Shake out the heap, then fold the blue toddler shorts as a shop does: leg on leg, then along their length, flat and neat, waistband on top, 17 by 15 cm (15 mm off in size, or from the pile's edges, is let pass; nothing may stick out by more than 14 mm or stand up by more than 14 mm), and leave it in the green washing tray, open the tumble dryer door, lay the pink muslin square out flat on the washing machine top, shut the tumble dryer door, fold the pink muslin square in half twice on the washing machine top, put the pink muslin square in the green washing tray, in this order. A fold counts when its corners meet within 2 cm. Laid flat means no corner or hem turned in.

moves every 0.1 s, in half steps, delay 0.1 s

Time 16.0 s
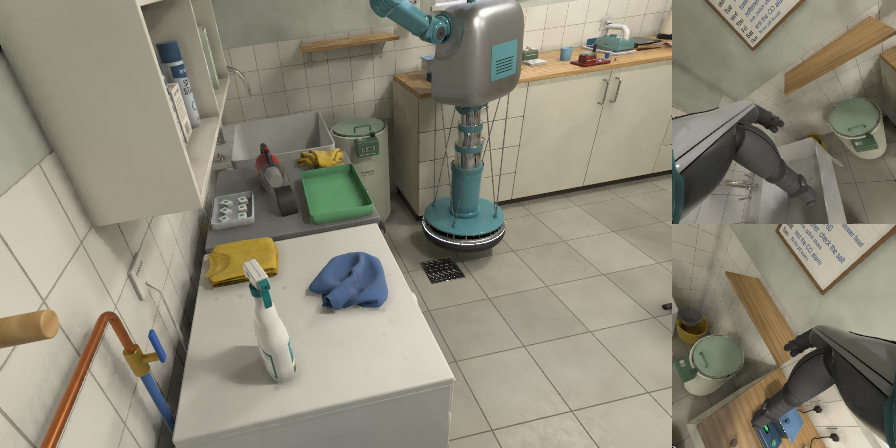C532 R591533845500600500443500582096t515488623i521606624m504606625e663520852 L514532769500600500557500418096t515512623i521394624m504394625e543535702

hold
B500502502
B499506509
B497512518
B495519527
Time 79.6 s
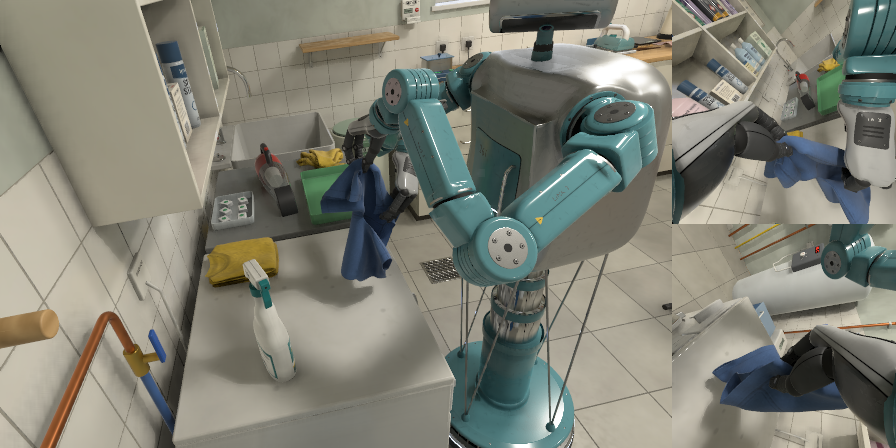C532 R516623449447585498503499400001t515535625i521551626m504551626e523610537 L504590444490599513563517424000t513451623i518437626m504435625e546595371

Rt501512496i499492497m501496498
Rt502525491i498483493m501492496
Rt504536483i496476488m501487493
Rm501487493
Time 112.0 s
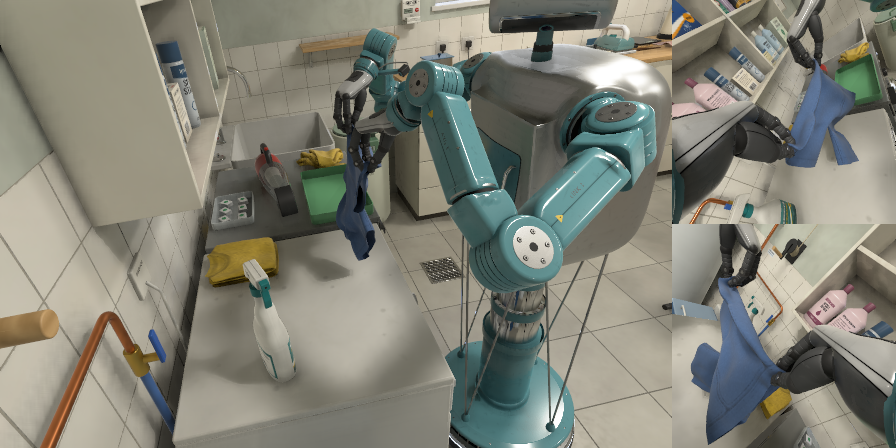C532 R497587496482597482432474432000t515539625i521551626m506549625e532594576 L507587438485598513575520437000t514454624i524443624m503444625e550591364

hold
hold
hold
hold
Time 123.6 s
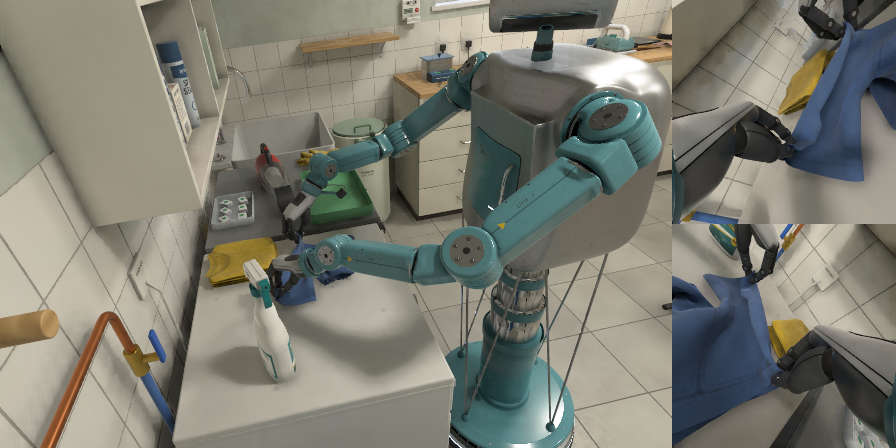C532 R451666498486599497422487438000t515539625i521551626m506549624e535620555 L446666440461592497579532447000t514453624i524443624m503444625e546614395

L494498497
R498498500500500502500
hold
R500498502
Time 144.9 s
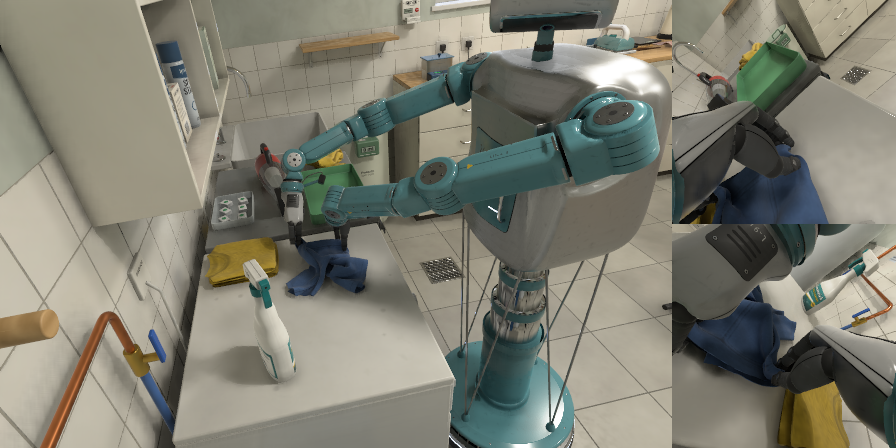C532 R453664493486599500500500400000t515540624i521551626m506549624e518598545 L486674498500600499517499401015t515472625i521443626m504441625e542602438

Lt501493500i500507500m500505500
Lt501492499i500507499m500505500
Lt501492499i500507498m500505500
L502506500t501492499m500506499
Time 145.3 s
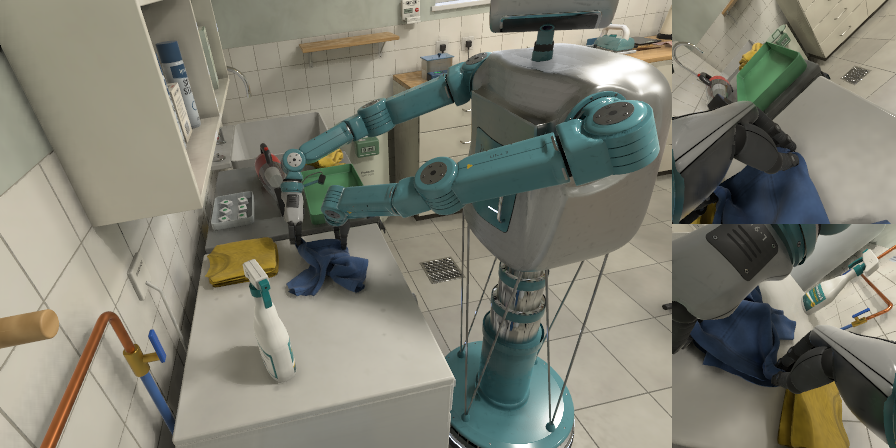C532 R453664493486599500500500400000t515540624i521551626m506549624e518598545 L486674498500600499516499401003t515466625i521450625m504446626e542602438

Lt501498499m500506499
Lm500506499
Lt502485496i499509497m500504498
Lt503473490i498516493m501506496
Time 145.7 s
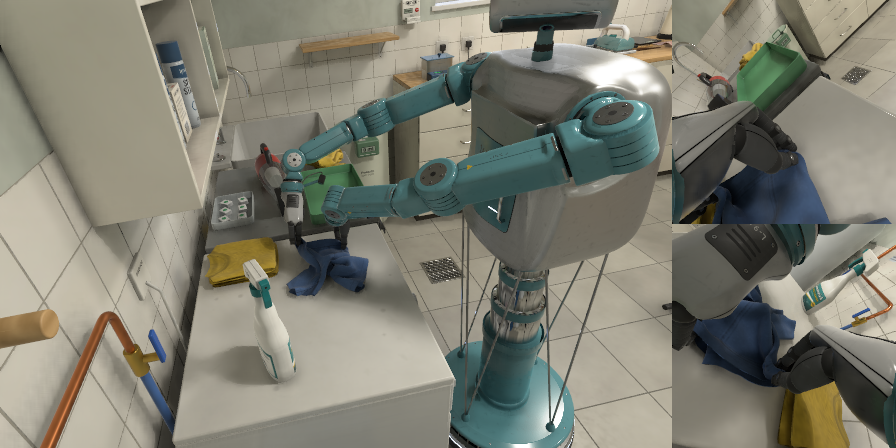C532 R453664493486599500500500400000t515540624i521551626m506549624e518598545 L486674498500600500517499401000t514466625i522452625m504451626e542602437

Lt505464484i497521489m501509494
Lm501510494
L500506498
hold
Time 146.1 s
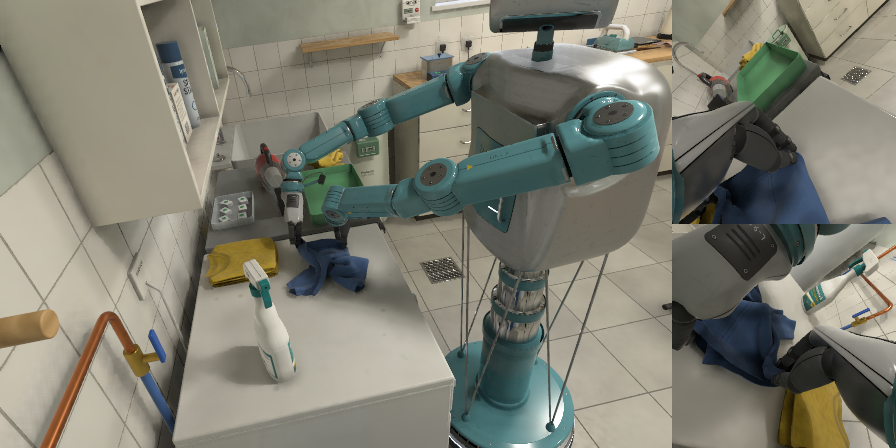C532 R453664493486599500500500400000t515540624i521551626m506549624e518598545 L486674498500600500517500401000t514464625i521452625m504451625e542602437

Lt505466484
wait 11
R500494500500502500500 L500496498
R500488498500504498500 L501482496
R499478494500506498500 L503464490502502500500
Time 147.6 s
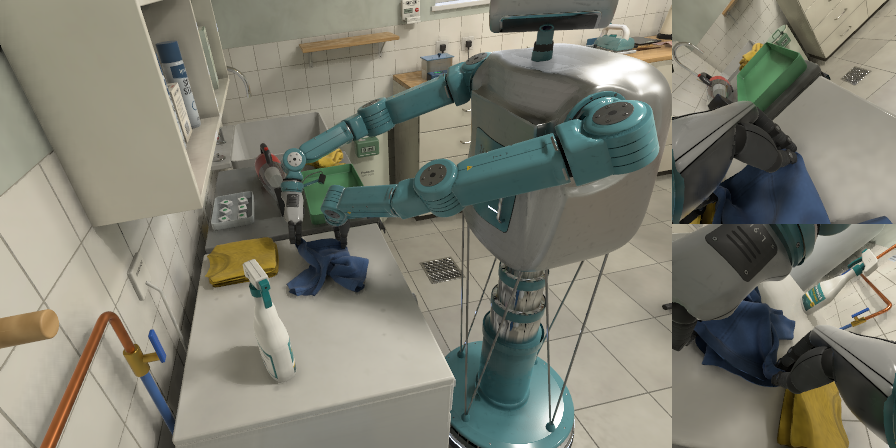C532 R453663493486599500498500400000t515540624i521551626m506549624e518597546 L486672498500600499517499401000t514463624i521452625m504450625e541602434

R503468490500508498500 L504450481
R504458485500508498500 L507440475500502500500e476480425
R506452483500508498500 L508434469500502500500
R507450479500510498500 L507432465500504500500
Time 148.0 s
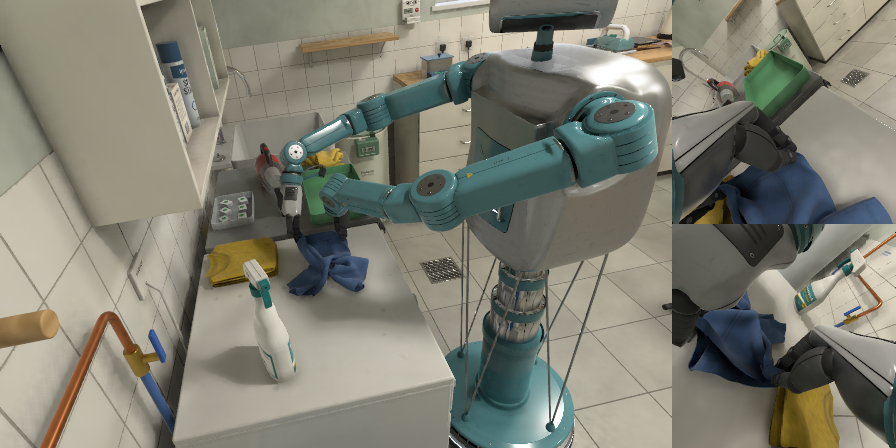C532 R453655490488599501493500400000t515540624i521551626m506549624e518594550 L487660493500600500515500401000t514463624i521452625m504450625e536599418

R507448477500510498500 L507432463
R507446475497508496500 L507432465502502500500
R505444477498508498500 L509432462502502500500
R507444475498510498500e495468509 L509432460502504500500e495468448
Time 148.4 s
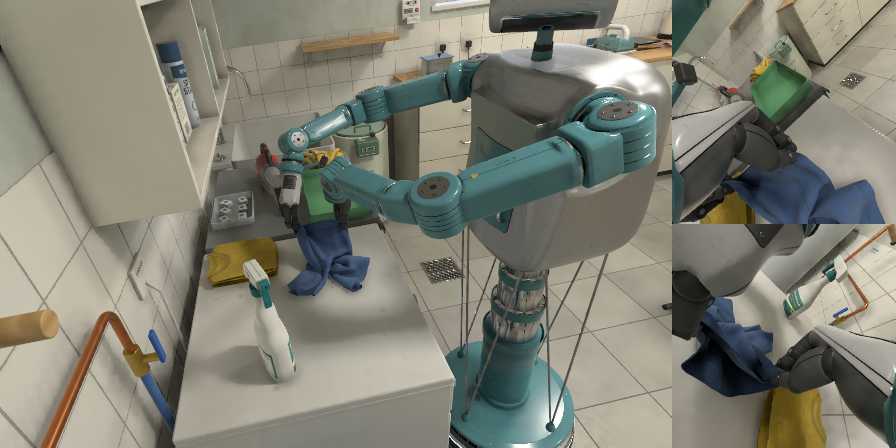C532 R455644485489599501486499401000t515540624i521551626m506549624e517589551 L489646485499600501513501401000t514463624i521452625m504450625e534594405

R508444473496510501500e495466509 L509434458504506499500e497468450
R510444470496510501500 L508438457504508497500
R510444468496510501500 L510440454504508497500
R511444464496510499500 L510440452504506499500
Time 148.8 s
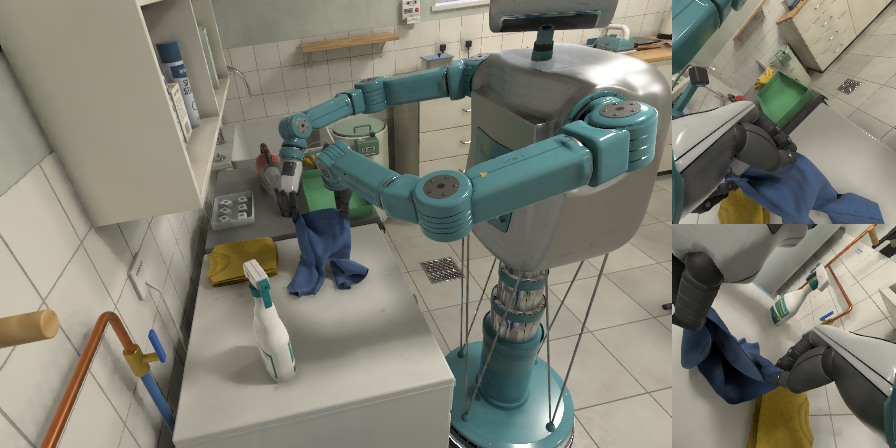C532 R457632479489599499478497402000t515540624i521551626m506549624e516582553 L491633476500600503509503400000t514463624i521452625m504450625e534588395

R511444464496510499500 L510440452504506499500
R513442462496508501500 L509442450502506500500
R513442462496508501500 L509442450502504500500
R511442462498508500500 L511442450504504499500
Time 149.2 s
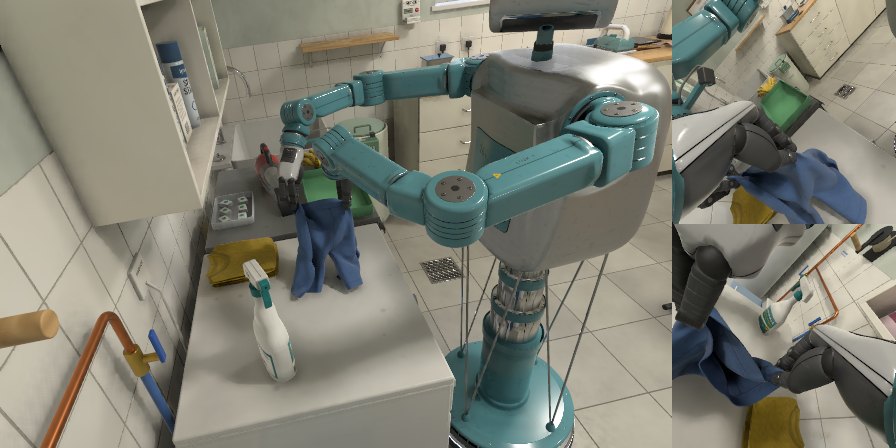C532 R459620471489599497472494404000t515540624i521551626m506549624e515577551 L493620466499600506505506400000t514463624i521452625m504450625e536584385

R511442460498508500500 L511442448504506499500e512472458
R513442460496508501500e493462481 L509442448
R513442462496508501500 L509444450502504498500
R512446466498506500500 L510450454502504500500
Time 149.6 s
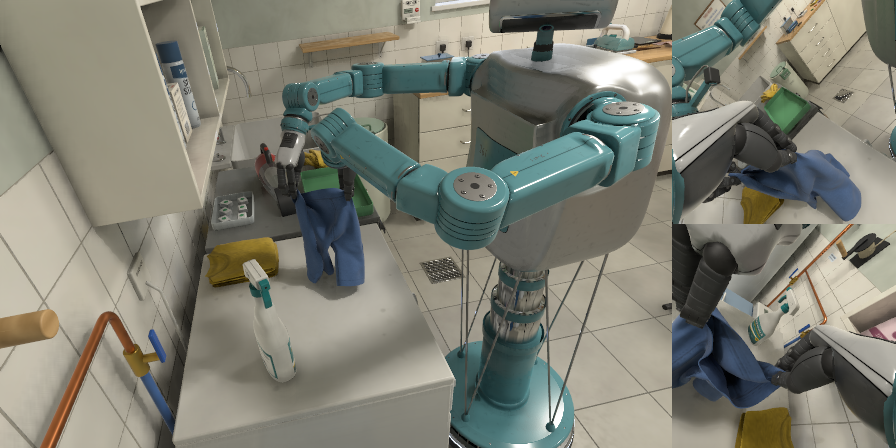C532 R462608463489599496466492406000t515540624i521551626m506549624e514569547 L495608455500600508502508400000t514463624i521452625m504450625e539578377

R510454468498506500500 L509456458502504500500
R507466475 L506466469
R504476483498502500500 L503478479500502498500
R501488494 L503488490
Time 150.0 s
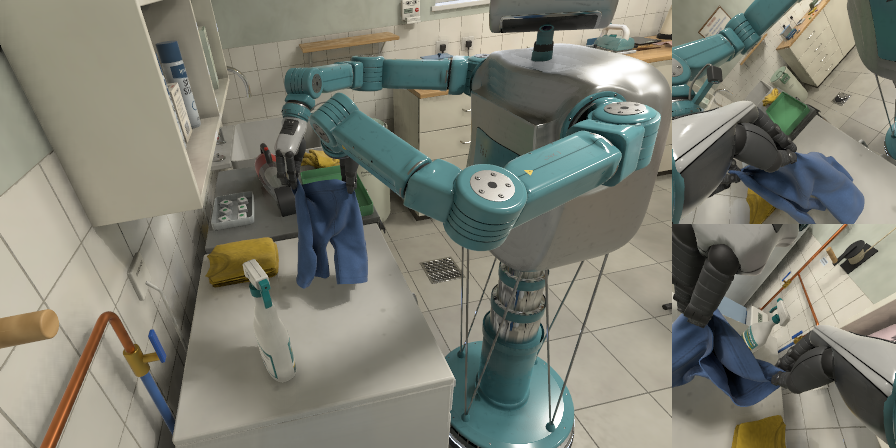C532 R463600458488599495464491407000t515540624i521551626m506549624e513565543 L496601448500600509500509400000t514463624i521452625m504450625e541576372

hold
L500500500500500500500
R500500500
hold
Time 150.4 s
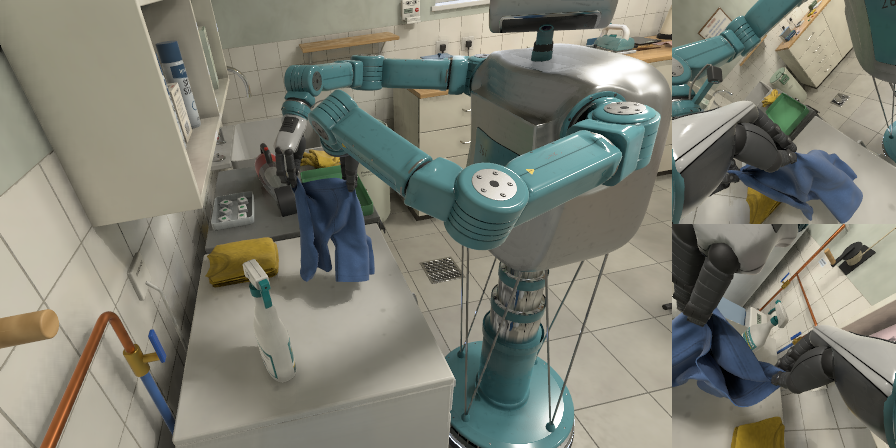C532 R463600458488599495463491407000t515540624i521551626m506549624e513565543 L496600448500600509499509400000t514463624i521452625m504450625e541576372

hold
hold
hold
hold
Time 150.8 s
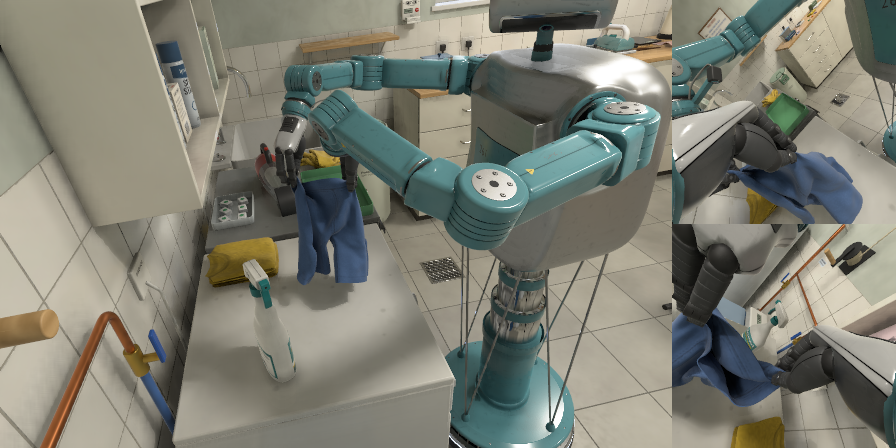C532 R463600458488599495463491407000t515540624i521551626m506549624e513565543 L496600448500600509499509400000t514463624i521452625m504450625e541576372

hold
hold
hold
hold
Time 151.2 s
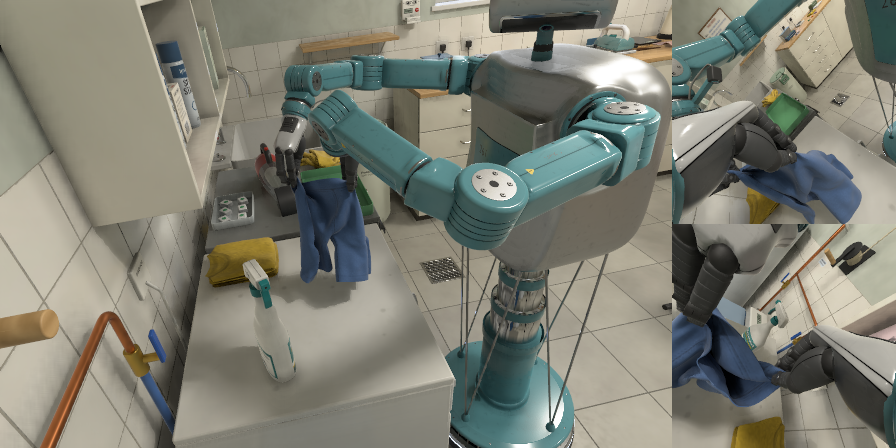C532 R463600458488599495463491407000t515540624i521551626m506549624e513565543 L496600448500600509499509400000t514463624i521452625m504450625e541576372

hold
hold
hold
hold
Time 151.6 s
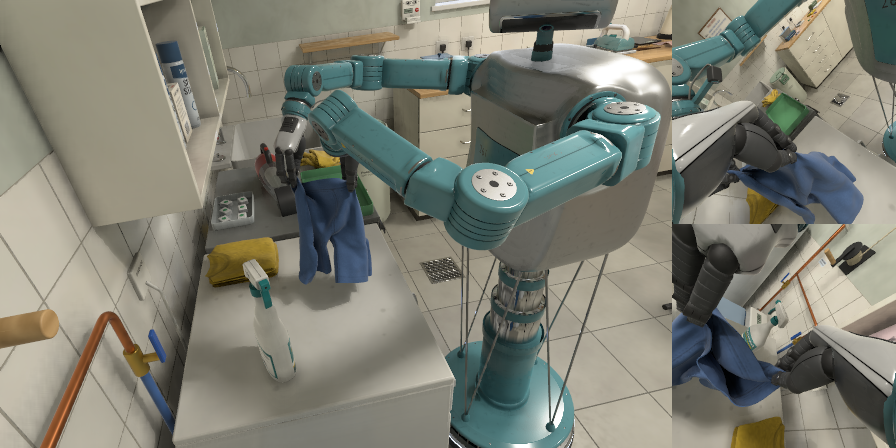C532 R463600458488599495463491407000t515540624i521551626m506549624e513565543 L496600448500600509499509400000t514463624i521452625m504450625e541576372

hold
hold
hold
hold
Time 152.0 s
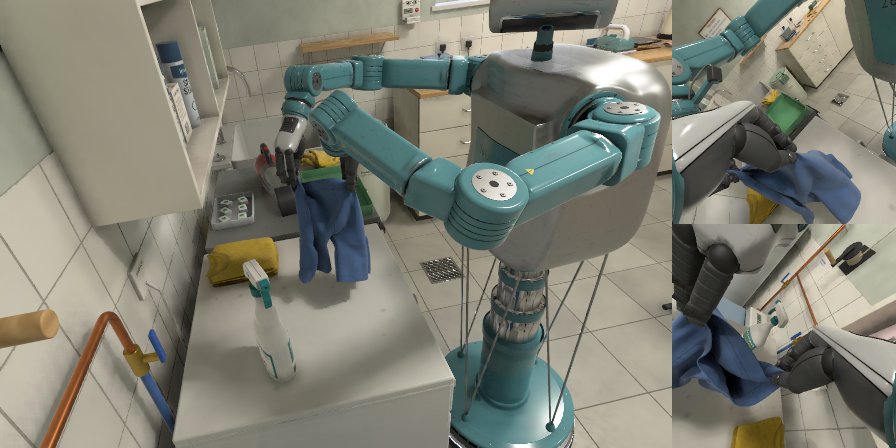C532 R463600458488599495463491407000t515540624i521551626m506549624e513565543 L496600448500600509499509400000t514463624i521452625m504450625e541576372

hold
hold
hold
hold
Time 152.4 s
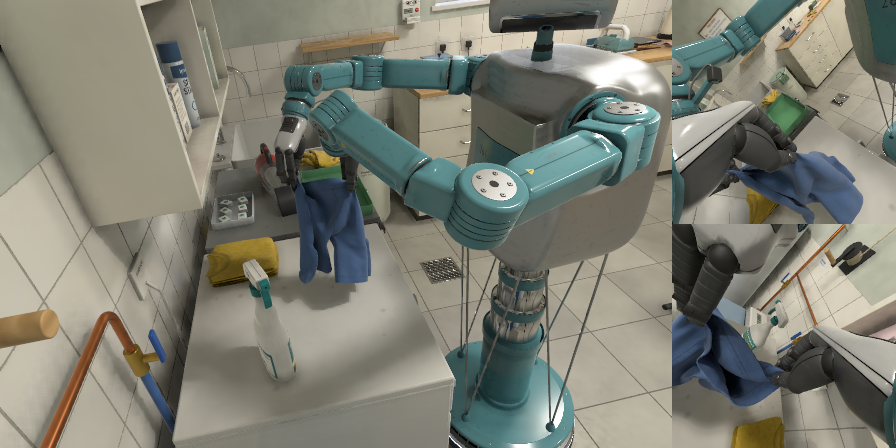C532 R463600458488599495463491407000t515540624i521551626m506549624e513565543 L496600448500600509499509400000t514463624i521452625m504450625e541576372

hold
hold
hold
hold
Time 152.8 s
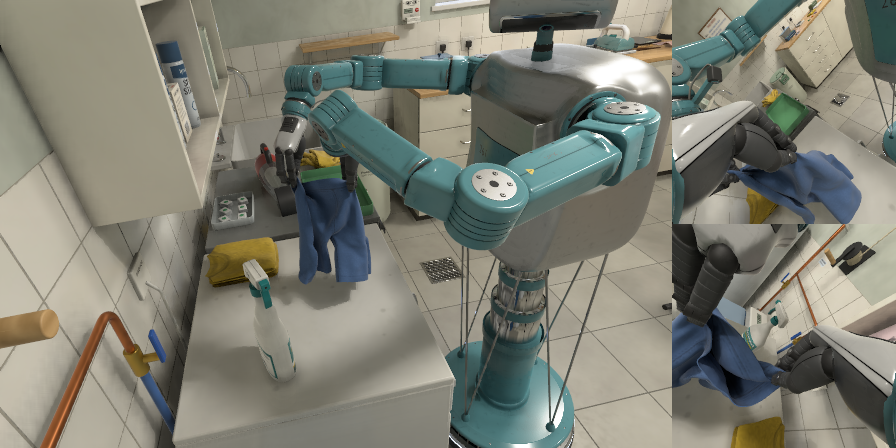C532 R463600458488599495463491407000t515540624i521551626m506549624e513565543 L496600448500600509499509400000t514463624i521452625m504450625e541576372

hold
hold
hold
hold
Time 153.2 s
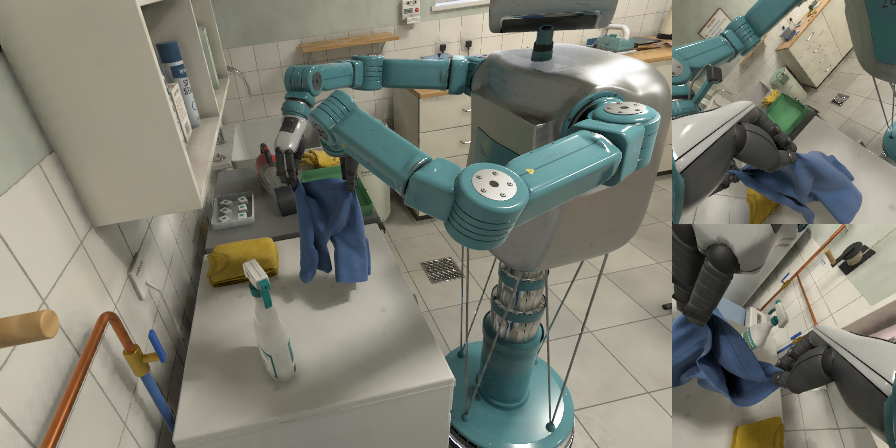C532 R463600458488599495463491407000t515540624i521551626m506549624e513565543 L496600448500600509499509400000t514463624i521452625m504450625e541576372

hold
hold
hold
hold
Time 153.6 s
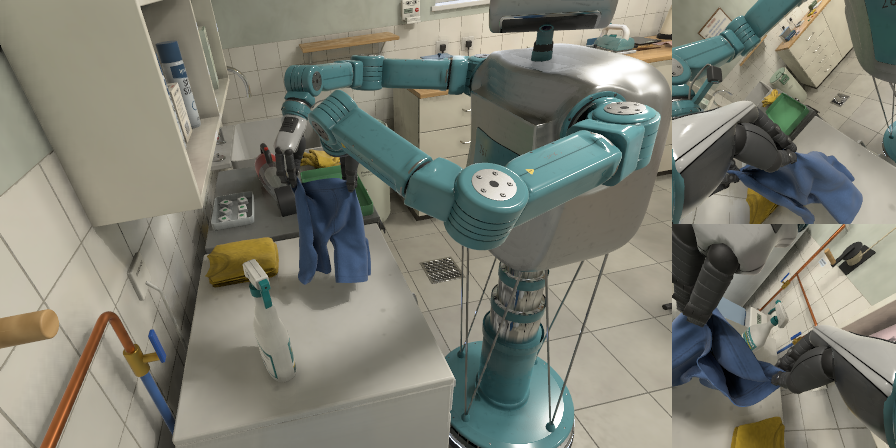C532 R463600458488599495463491407000t515540624i521551626m506549624e513565543 L496600448500600509499509400000t514463624i521452625m504450625e541576372

hold
L504500497
L508500497
L512500496
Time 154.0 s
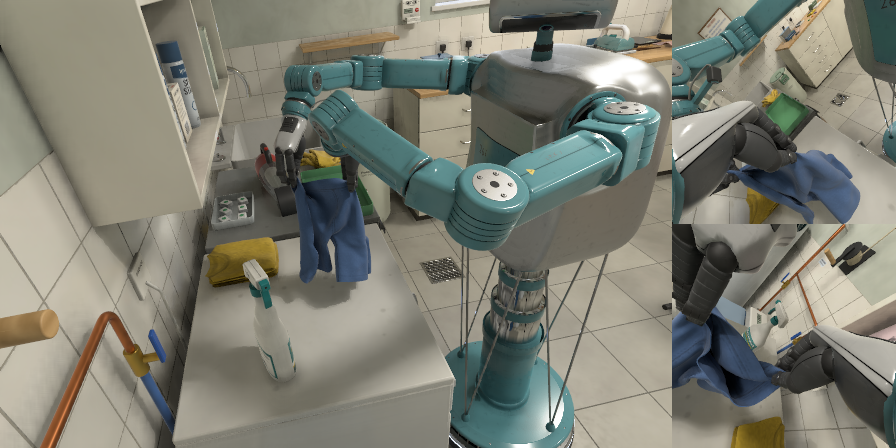C532 R463600458488599495463491407000t515540624i521551626m506549624e513565543 L497600448500600509500509400000t514463624i521452625m504450625e542576372

L512498496
L512498496
L512500496
L512500496
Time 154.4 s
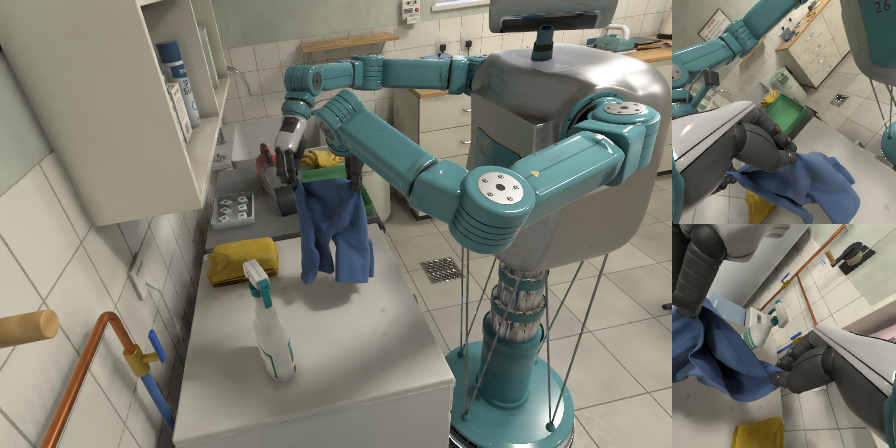C532 R463600458488599495463491407000t515540624i521551626m506549624e513565543 L499600447500600509499509400000t514463624i521452625m504450625e543576370

L512500496
L512498496
L512498496
L512500496
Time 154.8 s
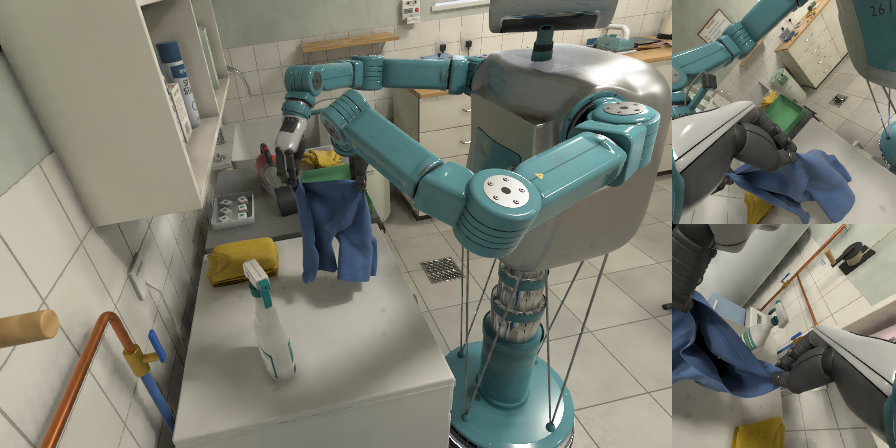C532 R463600458488599495463491407000t515540624i521551626m506549624e513565543 L502600446500600509499509400000t514462624i521452625m504450625e544576368

L512500496
L514500496
L514498496
R500500500 L498500500
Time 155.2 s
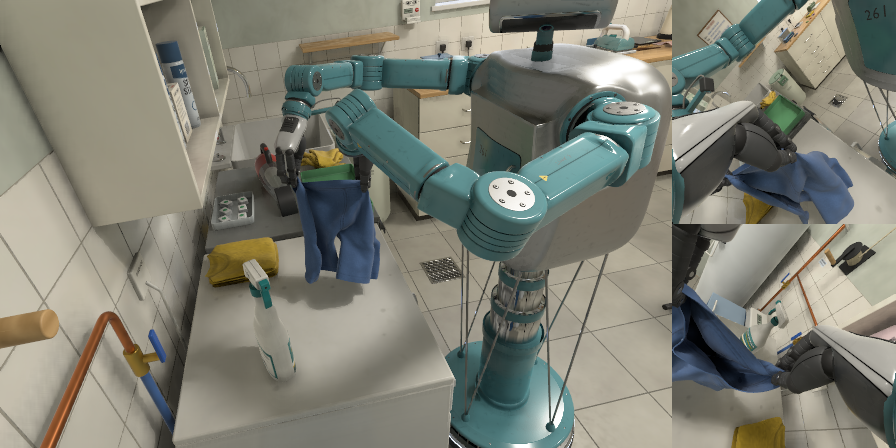C532 R464600457489599495464491407000t515540624i521551626m506549624e513565543 L504600445500600509500509400000t513462624i521452625m504450625e545577366

hold
hold
hold
hold
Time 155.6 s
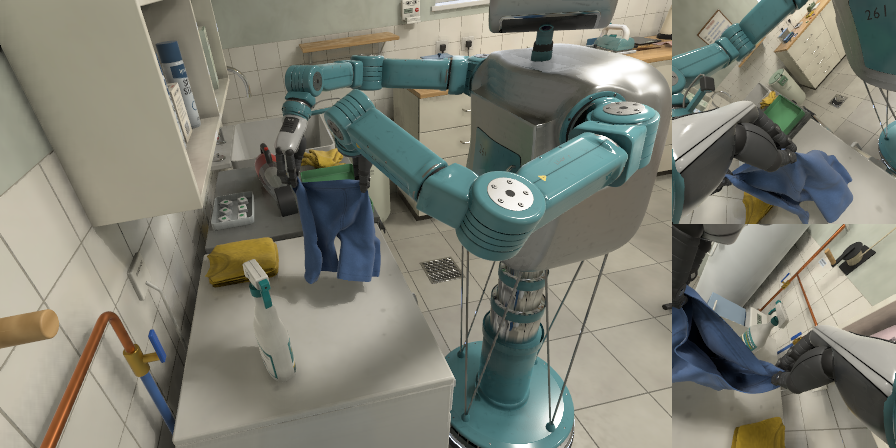C532 R464600457488599495463491407000t515540624i521551626m506549624e513565543 L503600446500600509499509400000t513462624i521452625m504450625e544577367

hold
hold
hold
hold
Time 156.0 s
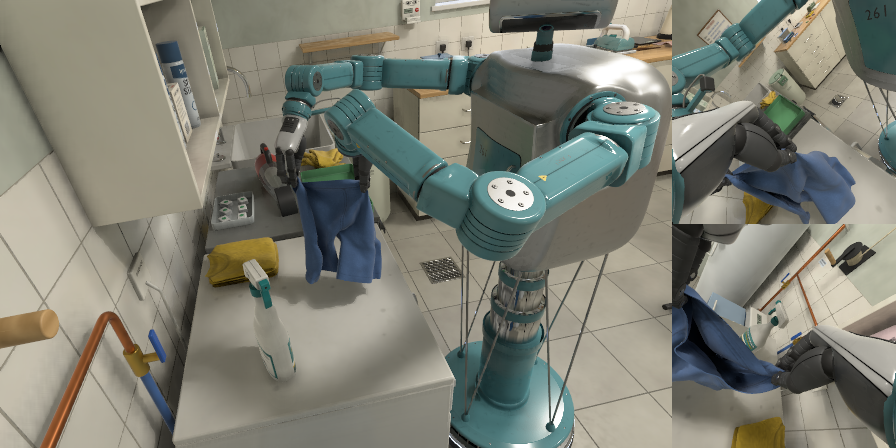C532 R464600457488599495463491407000t515540624i521551626m506549624e513565543 L503600446500600509499509400000t513462624i521452625m504450625e544577367

hold
hold
hold
hold
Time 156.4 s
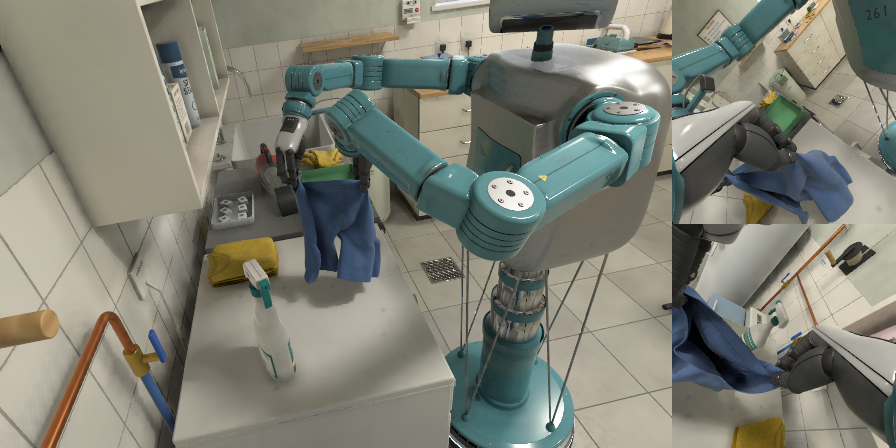C532 R464600457488599495463491407000t515540624i521551626m506549624e513565543 L503600446500600509499509400000t513462624i521452625m504450625e544577367

hold
hold
hold
hold
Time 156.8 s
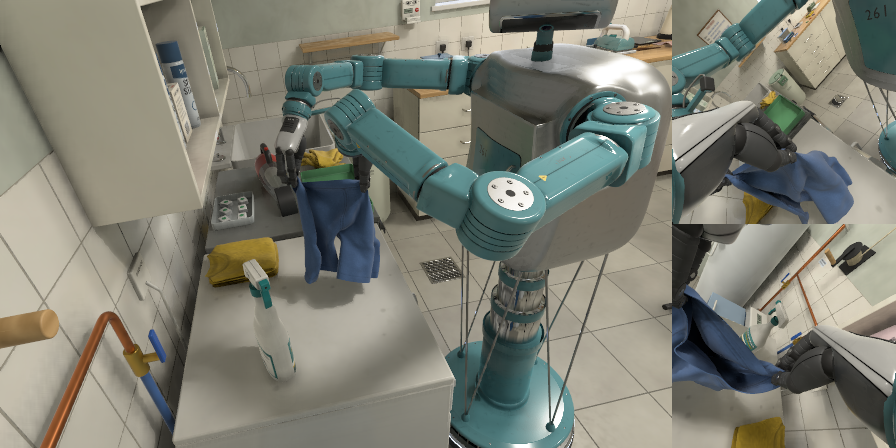C532 R464600457488599495463491407000t515540624i521551626m506549624e513565543 L503600446500600509499509400000t513462624i521452625m504450625e544577367

hold
hold
hold
hold
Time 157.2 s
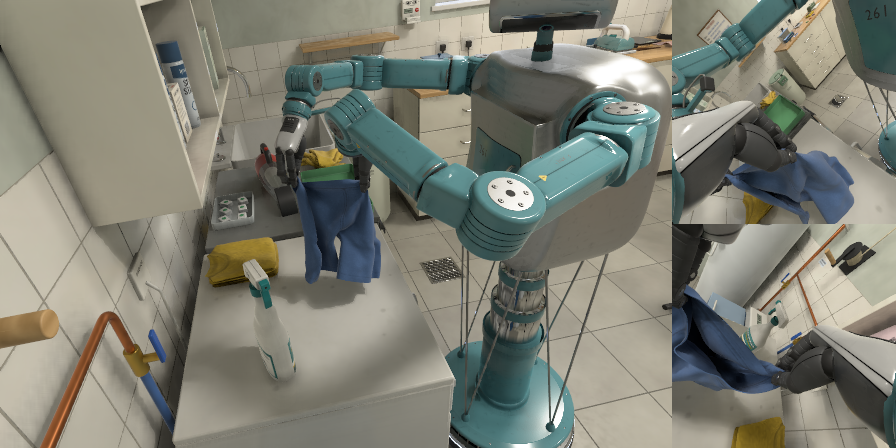C532 R464600457488599495463491407000t515540624i521551626m506549624e513565543 L503600446500600509499509400000t513462624i521452625m504450625e544577367

hold
hold
hold
hold
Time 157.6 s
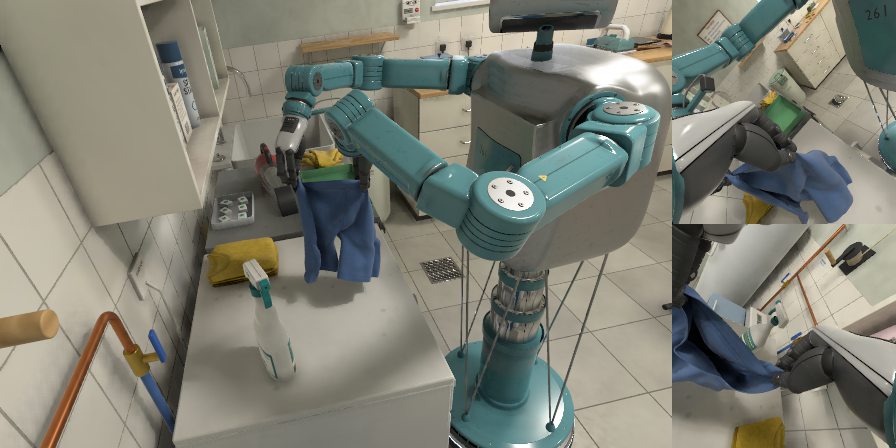C532 R464600457488599495463491407000t515540624i521551626m506549624e513565543 L503600446500600509499509400000t513462624i521452625m504450625e544577367

hold
hold
hold
hold
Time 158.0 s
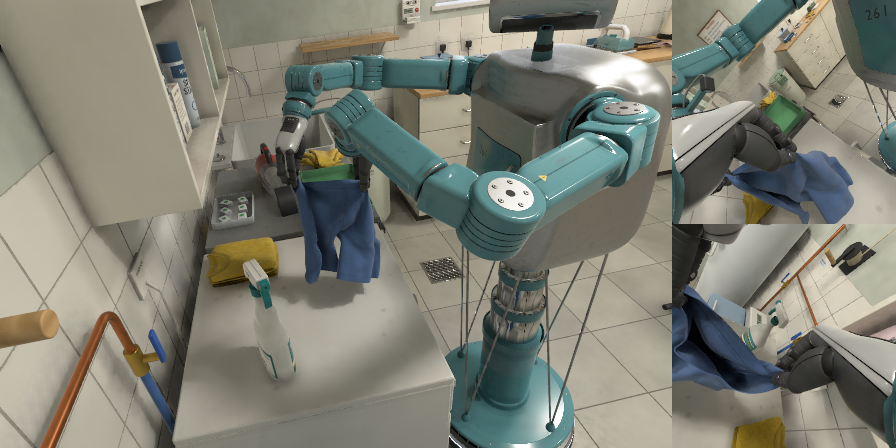C532 R464600457488599495463491407000t515540624i521551626m506549624e513565543 L503600446500600509499509400000t513462624i521452625m504450625e544577367

hold
hold
R503500510 L503498510
R507500521500502498500 L507498523
R511500537500504498500 L513500539
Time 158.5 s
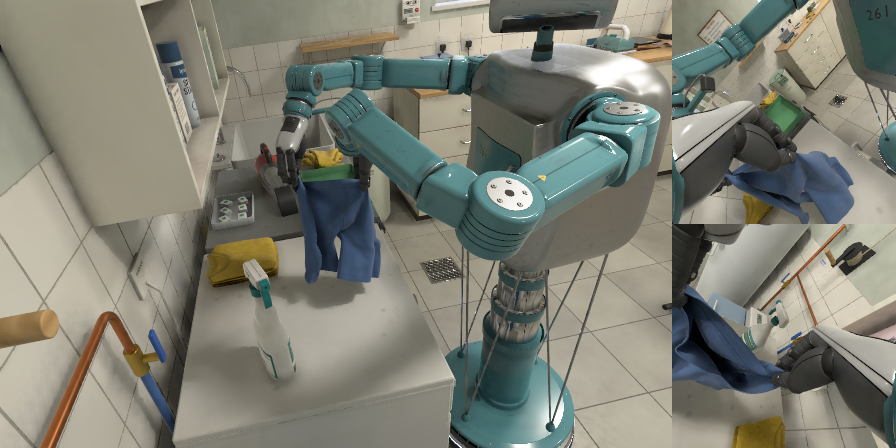C532 R464600459489599495463491408000t515540624i521551626m506549624e514565545 L504600448500600509499509400000t513462624i521452625m504450625e544577368

R515500550500504498500 L517500548
R520502560500504498500 L520500560498500500500
R523502567500506498500 L521502568
R524502569499506496500 L524502571
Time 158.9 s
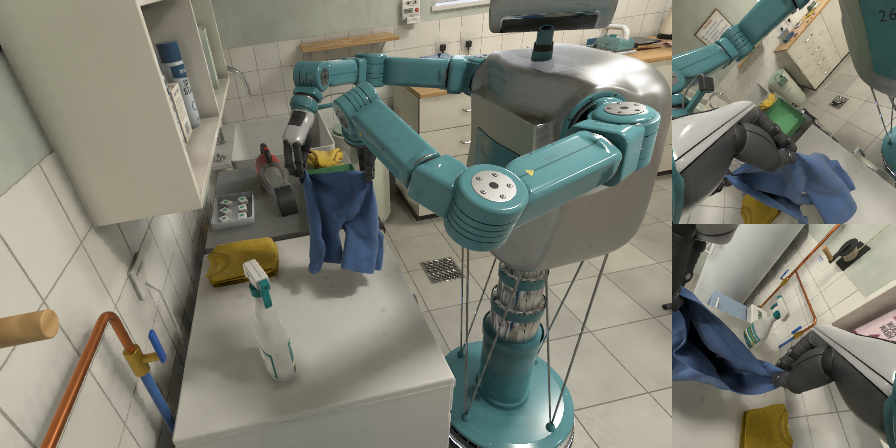C532 R468600471489599495459491409000t515540624i521551626m506549624e517566557 L507600460500600508499508400000t513462624i521452625m504450625e540576374

R522502570499506496500 L524502571
R524504569499508496500e533498562 L524502569e481486541
R524504569499508496500 L524504569500500500500
R526504569499508496500 L524504569498500500500
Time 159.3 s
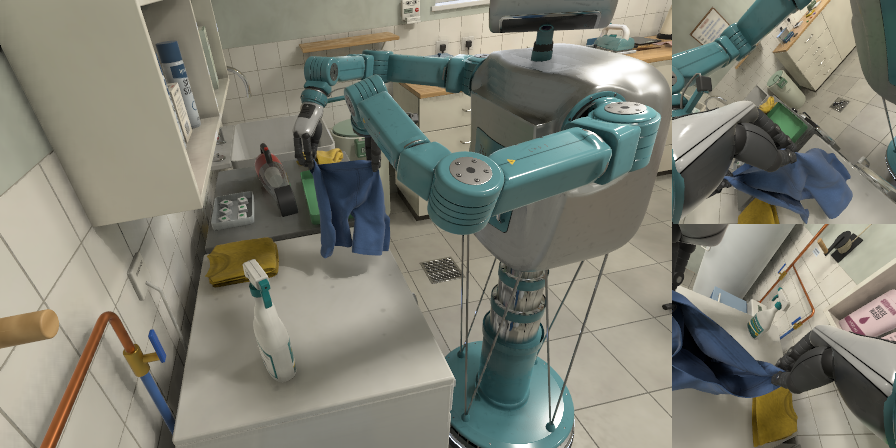C532 R473601485491600495454492411000t515540624i521551626m506549624e524566570 L512601474500600507499507400000t513462624i521452625m504450625e536574383

R526506569499508496500 L522506572
R524508569501510494500 L522508572
R521512568501512494500 L523512567498500502500
R517522552501514494500 L519520552
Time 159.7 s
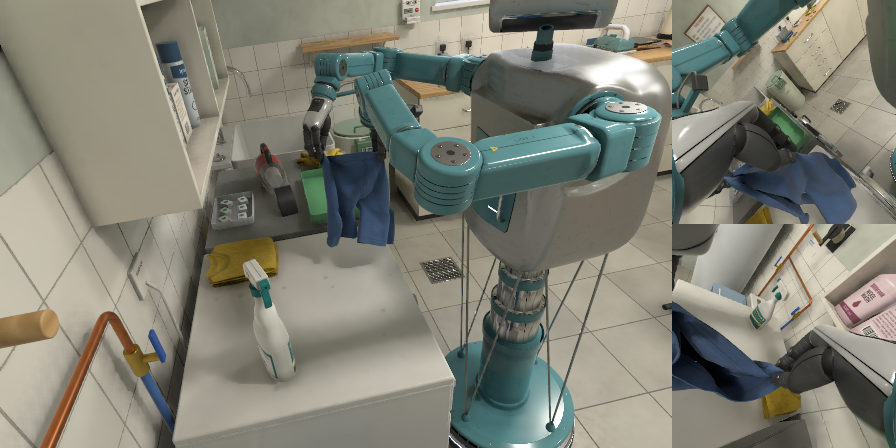C532 R478603500494600496448493415000t515540624i521551626m506549624e532568581 L517603489500600506499506400000t513462624i521452625m504450625e532573395

R512534533501516492500 L511532535496502501500
R502548500503512494500 L500546502496502501500
R492556473503508495500 L492554473496502501500
R488558455504504497500e467510466 L488558455496502501500
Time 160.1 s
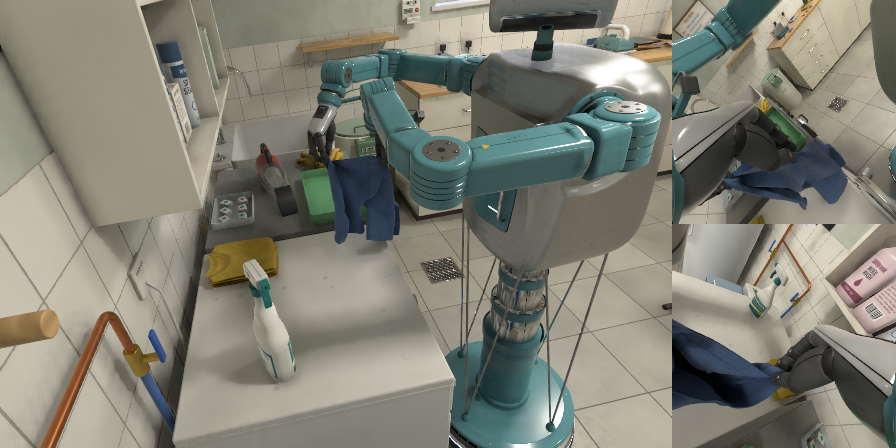C532 R479612502498600498440497420000t515540624i521551626m506549624e533571582 L518612491500600503498503400000t513462624i521452625m504450625e532577397

R485556452504504497500 L488558453496504499500e509526464
R486556454504504497500 L488556455
R488556455 L488554455496502501500
R488556453500502500500 L487556451
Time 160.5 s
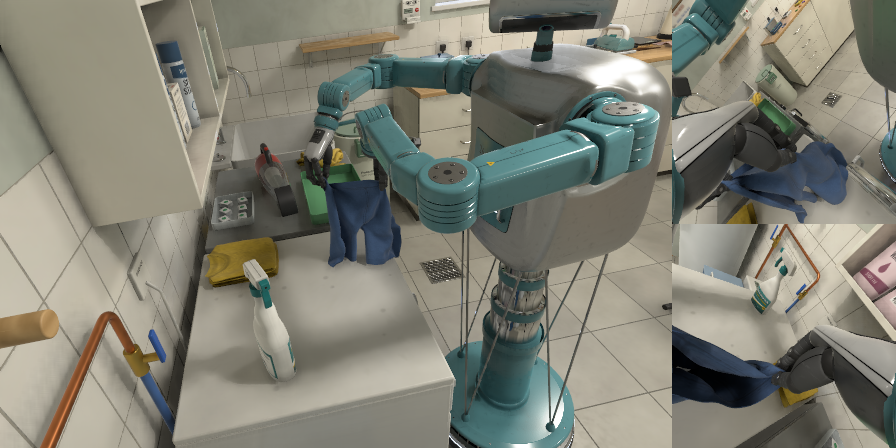C532 R476624492500600500439500421000t515540624i521551626m506549624e526574574 L515624481500600500496500400000t513462624i521452625m504450625e534583390

R487552451498504502500 L485552452498504500500
R487550449 L485552450500504500500
R487550449498502502500 L487550447500504500500
R485550448498502502500 L487550447
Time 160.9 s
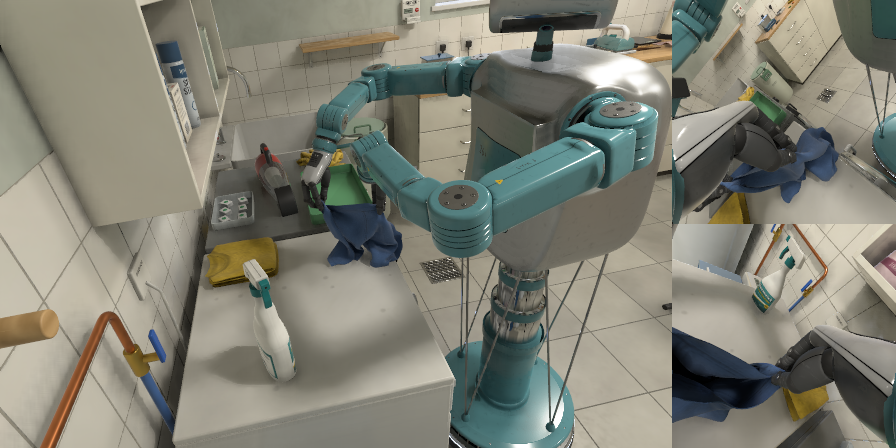C532 R473635481500600499437499422000t515540624i521551626m506549624e521580565 L512634471500600500493500400000t513462624i521452625m504450625e538589382

R485550446498502502500 L485548448500502500500
R487548445498502502500 L485548446500502500500
R487546445498502502500 L484548444500504500500e520516471
R485546446496502503500 L484546444
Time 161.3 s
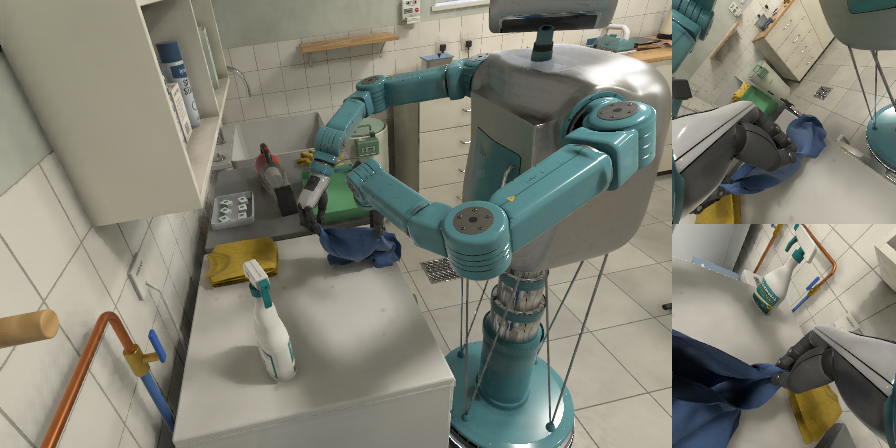C532 R470645470499600498436498423000t515540624i521551626m506549624e517586554 L509645459500600500491500400000t513462624i521452625m504450625e543594376

R485546446496504503500 L485544446498504500500
R485544446e490524443 L484544444498504500500
R486544443497502505500e492522441 L484544444500504500500
R484542442497502505500 L484544442500504500500
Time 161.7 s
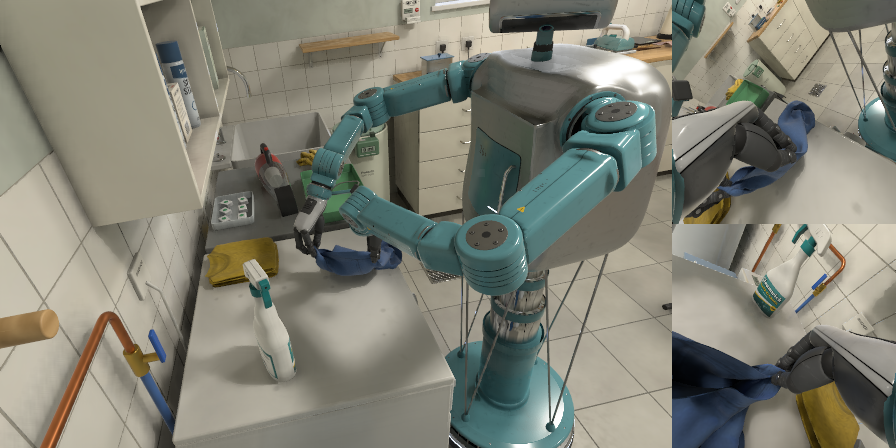C532 R467654458497600496435495424000t515540624i521551626m506549624e515591542 L506654447500600500489500401000t513462624i521452625m504450625e547598371

R484542442497504505500 L484542442500504500500
R484540442497504505500 L484540442500504500500
R486540443497502505500 L486540441
R487536447496502503500 L485536446498502500500
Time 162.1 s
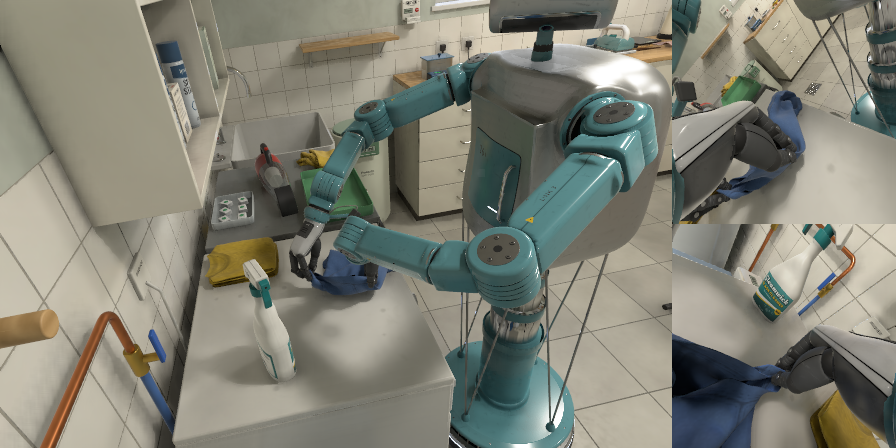C532 R464663446495600494433492426000t515540624i521551626m506549624e516597528 L503663435500600500486500401000t513462624i521452625m504450625e550601369

R488532455496502503500 L488532453
R489522465 L489522465
R493514475498500502500 L495516475
R496506486 L496508488
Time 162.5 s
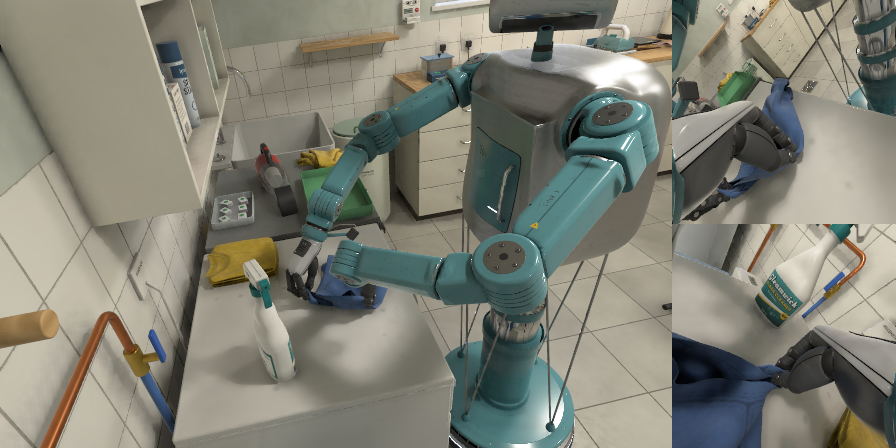C532 R462668438494600493433490426000t515540624i521551626m506549624e518600517 L500668427500600500485500401000t513462624i521452625m504450625e552603368

hold
hold
L500500500
hold
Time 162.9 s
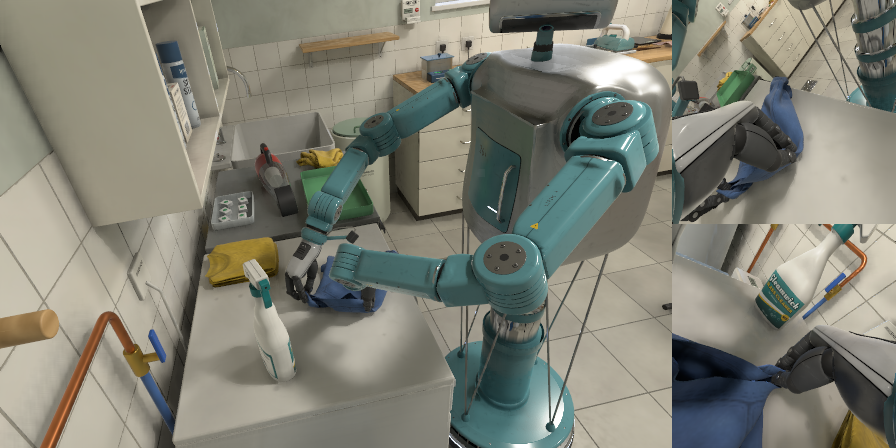C532 R462668437493599492433490426000t515540624i521551626m506549624e518601517 L500668427500600500485500401000t513462624i521452625m504450625e552603368

hold
Rt504527487i498480491m499495497 Lt505472487i498518491m501507496
Rt502508495i499501499m499508500 Lt503490495i500500498m500494499
Rt501485500i500517500m498518501 Lt502512499i500481501m500478501
Rt501477501i500522500m499523502 Lt502521500i500474501m499474501
Rt501473501i500521499m499518501 Lt502525501i499476500m500479500
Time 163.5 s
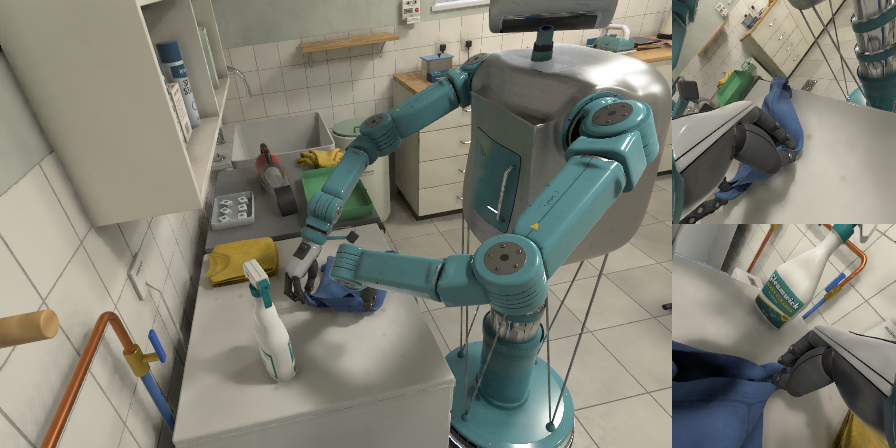C532 R462668437493599492433490426018t515531624i521564626m504564625e518601517 L500668427500600500485500401019t515469623i521438626m504432626e552603368

Rt500485500i500513499m500513500 Lt500515501i500485499m500491499
Rt500495500 Lt500505500i500494499
Ri500501500 Li500498500
Rt500501500
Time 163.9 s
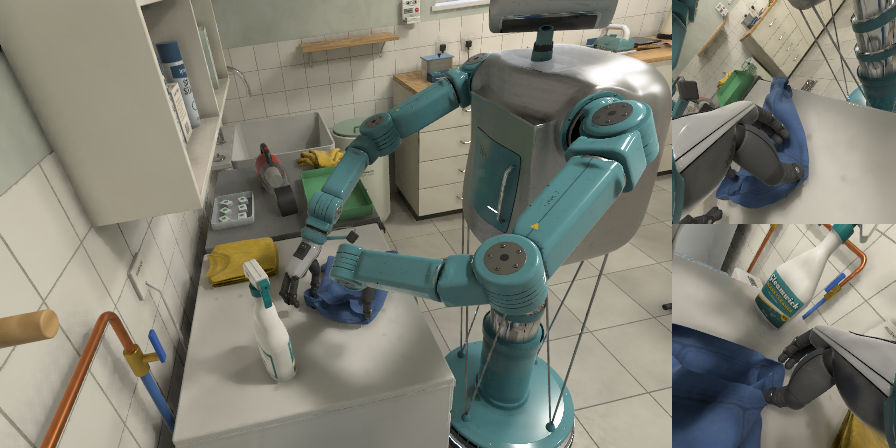C532 R461668437493599492433490427044t516517624i521576625m504577625e518601517 L500668427500600500485500401045t516483624i521423625m504423625e552603368

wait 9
R500494500 L500492500
R500482500500498500500 L502480498502496500500
R498464500 L501464496502492500500e505478479
R500446502500496500500 L503448495500490500500
